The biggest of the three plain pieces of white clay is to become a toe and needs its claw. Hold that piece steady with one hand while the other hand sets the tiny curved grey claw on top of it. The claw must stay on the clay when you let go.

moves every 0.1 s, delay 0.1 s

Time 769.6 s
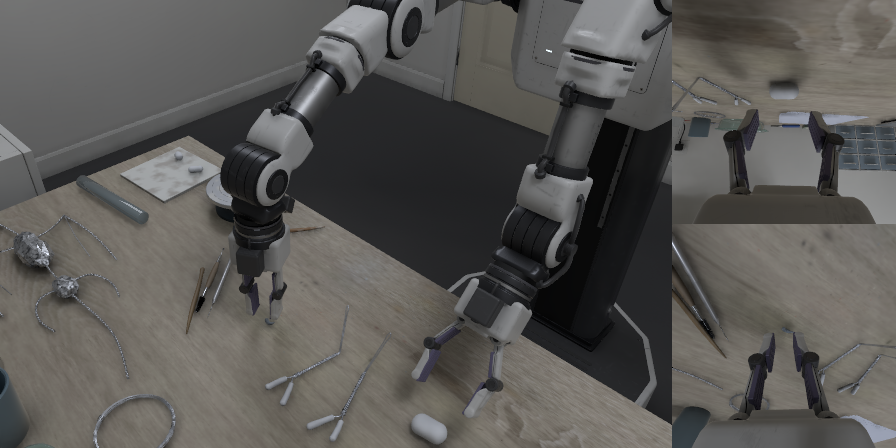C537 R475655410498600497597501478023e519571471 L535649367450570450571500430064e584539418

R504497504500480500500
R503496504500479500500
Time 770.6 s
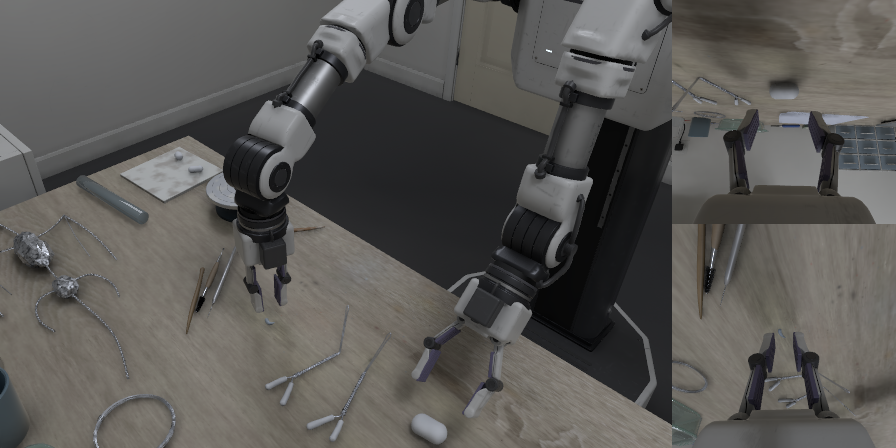C537 R476653412500600499589501545023e520566471 L534649367450570450571500430064e584539418

R503497503500480500500
R503496503500481500500
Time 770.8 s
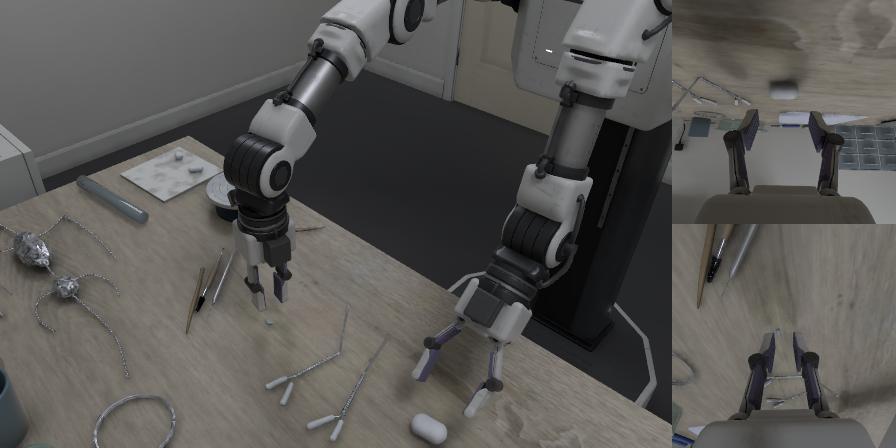C537 R477653412500600500583500556023e520566471 L535649367450570450571500430064e584539418

R503497503501484500500
R503497503501488500500
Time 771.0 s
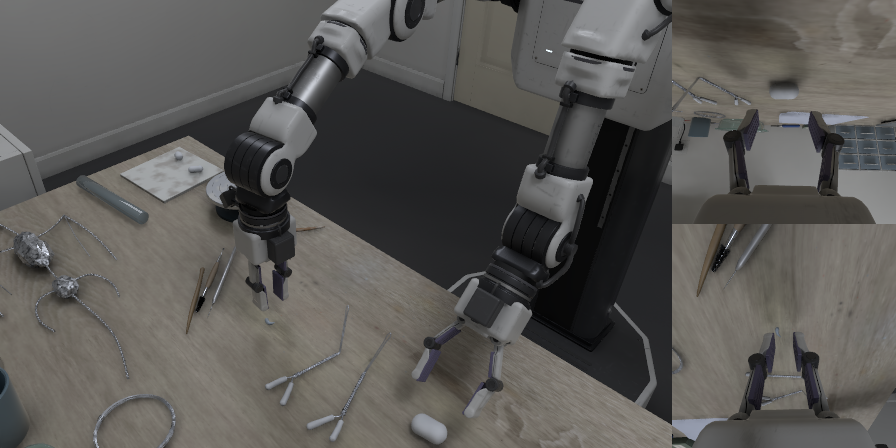C537 R477652413500600499575500567023e520564471 L535649367450570450571500430064e584539418

R502499503500493500500
hold
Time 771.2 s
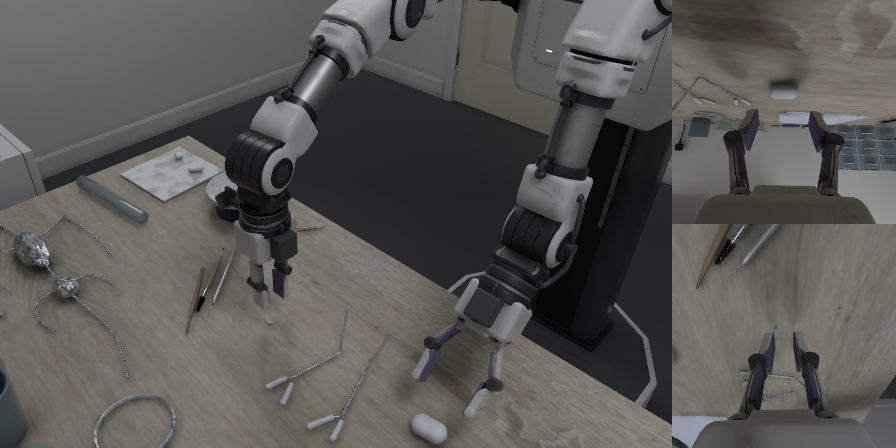C537 R477652413500600500570500572023e520564471 L535649367450570450571500430064e584539418

R501499502
hold
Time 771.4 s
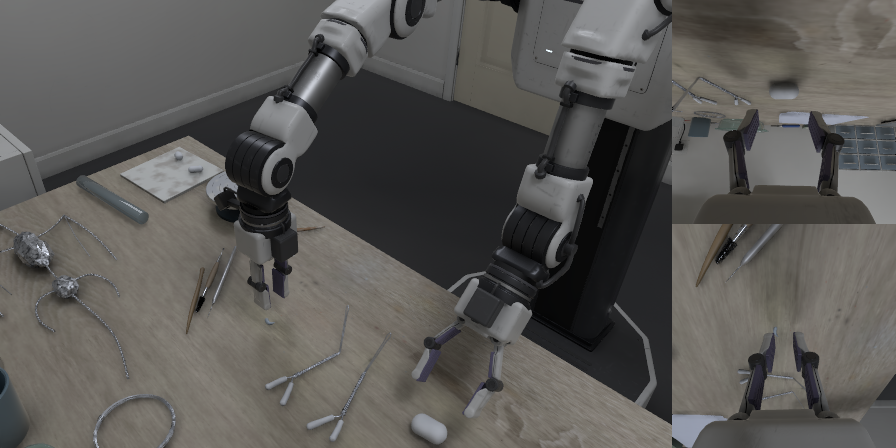C537 R477652413500600500569500573023e520564471 L535649367450570450571500430064e584539418

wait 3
R503498503
hold
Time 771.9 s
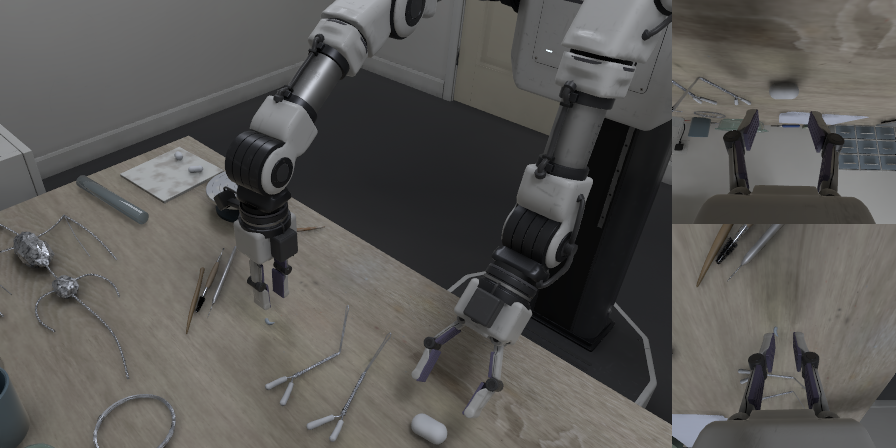C537 R477652413500600500569500573023e520564471 L535649367450570450571500430064e584539418

hold
hold
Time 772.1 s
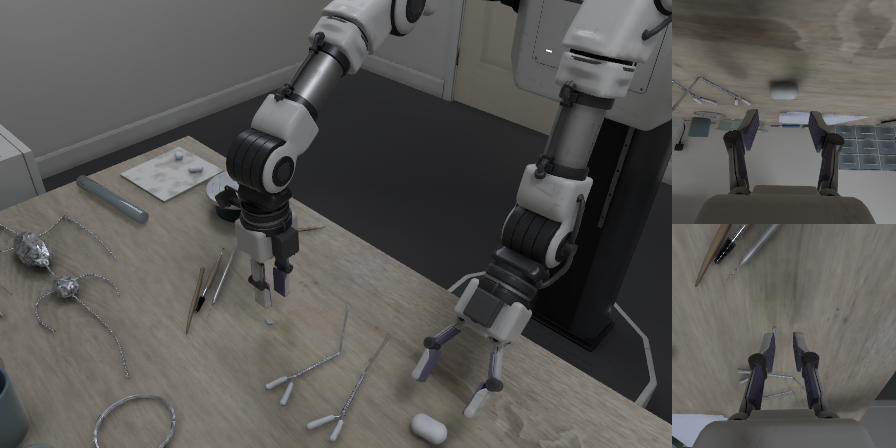C537 R478652413500600500569500573023e520562471 L534649367450570450571500430064e584539418

hold
R500508497500497500494 L497508497500500500496
R498516492500495501500 L493518493
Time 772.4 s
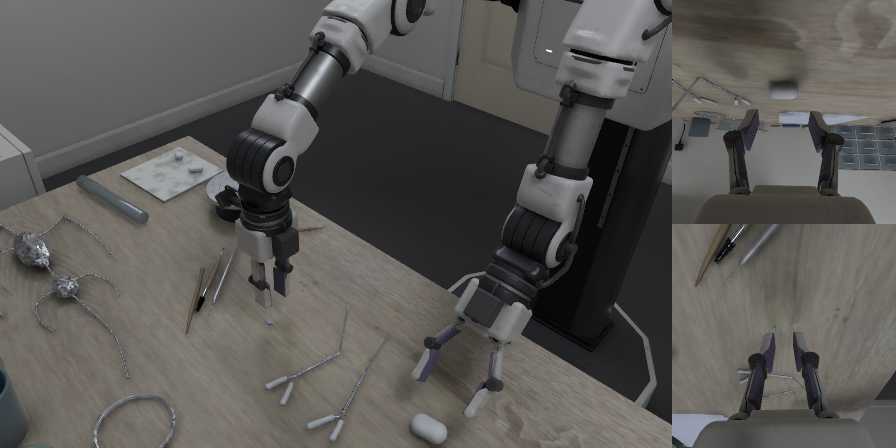C537 R478652413500600500569500573023e520562471 L535649367450570450571500430064e584539418

R498522491500494501500 L491524491
R498520492499495501500 L492521491
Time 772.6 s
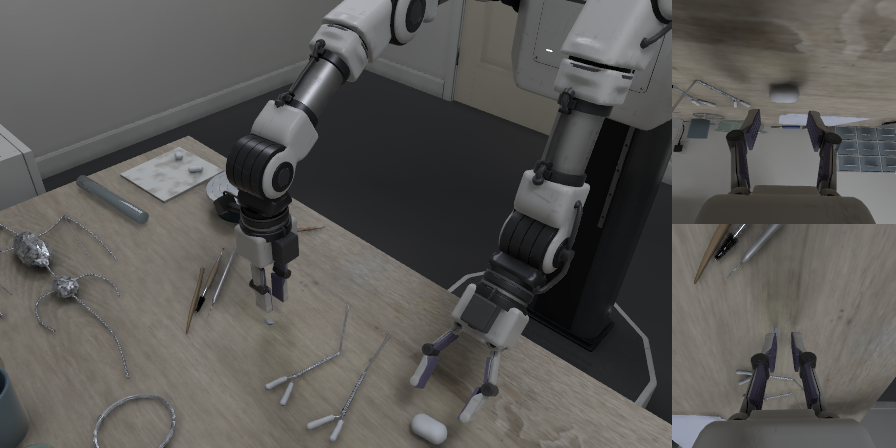C537 R477653413500600500567500574019e520568471 L534651366450570450571500430060e584542416

R500515497 L494515494
R501509500 L496511496
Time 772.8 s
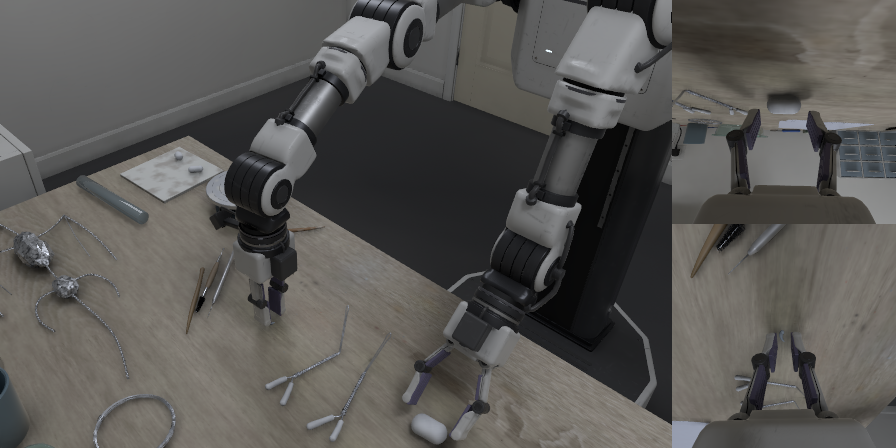C537 R476659410500600500564500577017e520577471 L531657363450571450571500430060e584547414

R502504503 L498506498
hold
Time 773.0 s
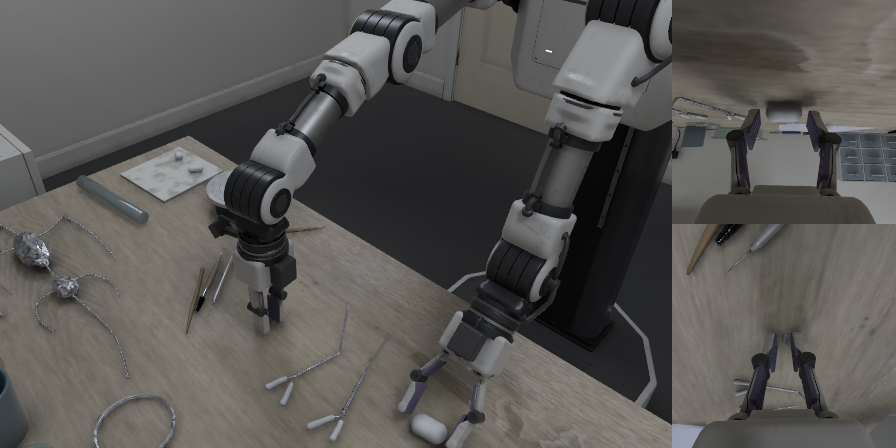C537 R476661409499600499563501578017e520582471 L530660363450571450571500430060e583550413

hold
R503500503500500500490 L500499501500500500481
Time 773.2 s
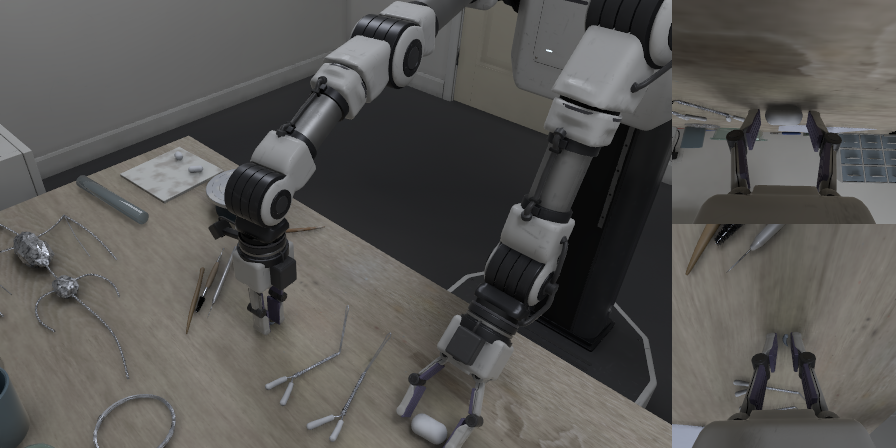C537 R476662409499600499563501578017e520583471 L530660362450570450571500430060e583551412

hold
hold
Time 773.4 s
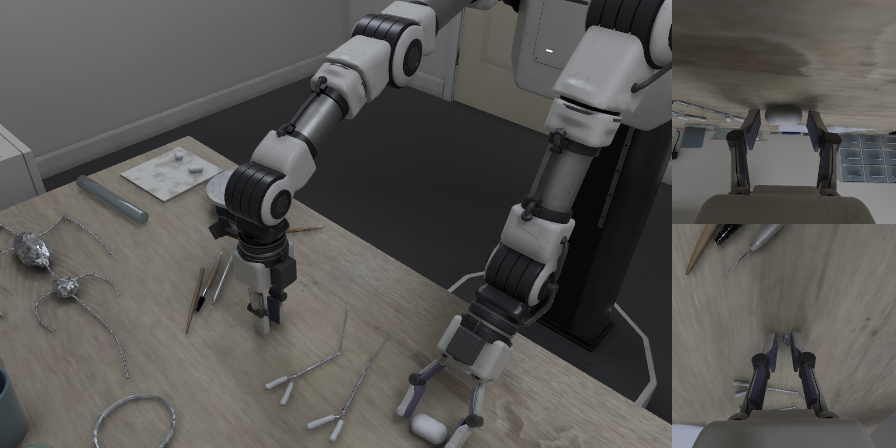C537 R476662409499600499563501578016e520583471 L530660362450570450571500430058e583551412

R502500503
R502498503 L501498500
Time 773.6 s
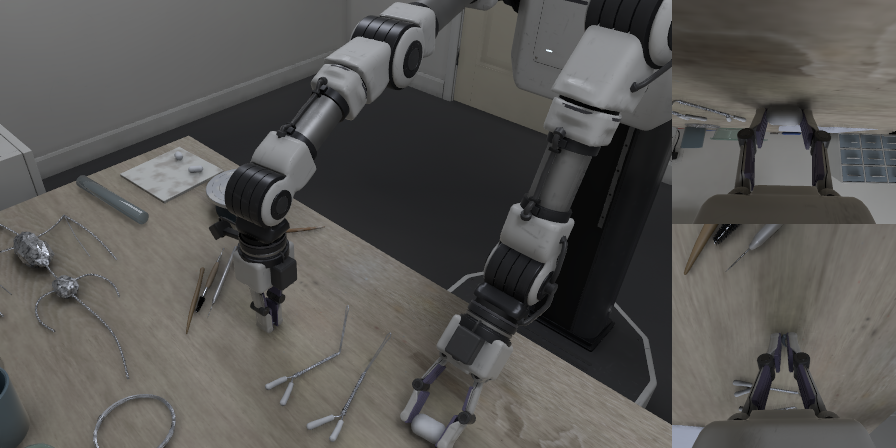C537 R476662409499600499563501578007e521583471 L530660362450571450571500430043e583551413

R502488503500499500497 L501491500
R502477503 L501481500
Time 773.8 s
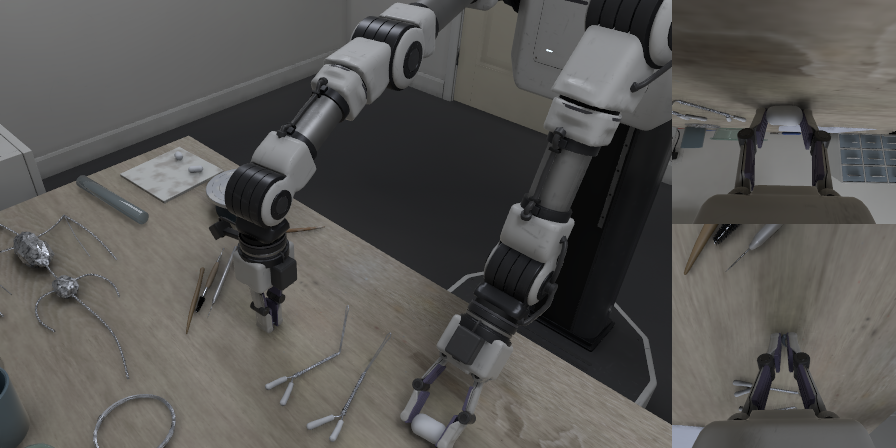C537 R476662409499600499563501578007e521583471 L530660362450571450571500430043e583551413

R502469503 L501471501
R503470504 L501468502
